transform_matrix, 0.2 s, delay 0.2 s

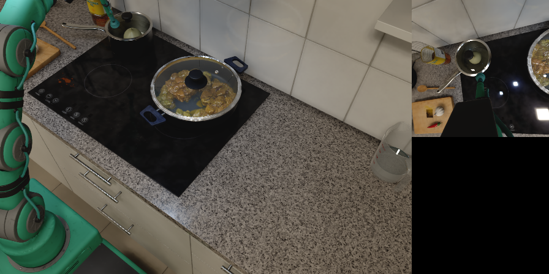R 708 291 177, 31 16 -94, 2 -99 -16, 40. Camera 20 -612 974, 48 36 -80, 60 -80 0
matrix: 0.950 0.023 0.310 0.708 -0.026 -0.987 0.155 0.291 0.310 -0.156 -0.938 0.177; gripper: 0.040

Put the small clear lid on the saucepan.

matrix: 0.953 0.022 0.302 0.647 -0.025 -0.988 0.152 0.264 0.301 -0.152 -0.941 0.201
